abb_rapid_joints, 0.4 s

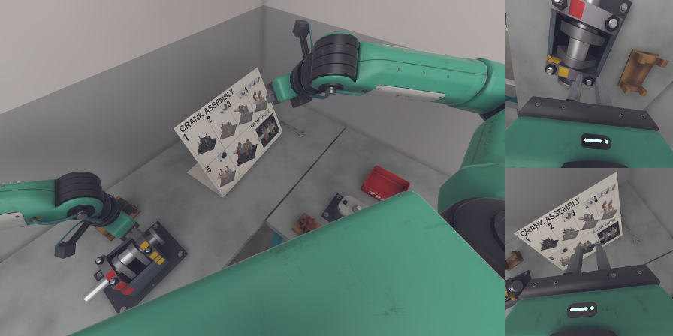R joints 84 69 -75 137 -123 76 62, 535 -261 356, 69 11 -71, 16 -99 0, 25. L joints 100 47 -125 128 -103 64 -152, 421 206 124, 0 0 -100, 81 59 0, 25. Torso joints 781. Base. Head -22 54. Camera 123 -28 682, 54 -22 -81, -37 -93 0
T_ROB_R: MoveAbsJ [84.4,68.6,-74.8,136.9,-122.9,75.6,61.5], vmax, fine, tool0;
T_ROB_R: g_MoveTo 25.1;
T_ROB_L: MoveAbsJ [100.1,47.1,-125.4,128.4,-102.8,63.7,-151.7], vmax, fine, tool0;
T_ROB_L: g_MoveTo 25.0;
Set_torso [781.3];
Set_base [0.0,0.0,0.0];
Set_head [-22.0,54.0];

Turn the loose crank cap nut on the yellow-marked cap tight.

T_ROB_R: MoveAbsJ [84.4,68.6,-74.8,136.9,-122.8,75.6,61.5], vmax, fine, tool0;
T_ROB_L: MoveAbsJ [98.3,48.5,-121.6,128.9,-102.4,66.8,-107.3], vmax, fine, tool0;
Set_head [-22.1,53.9];
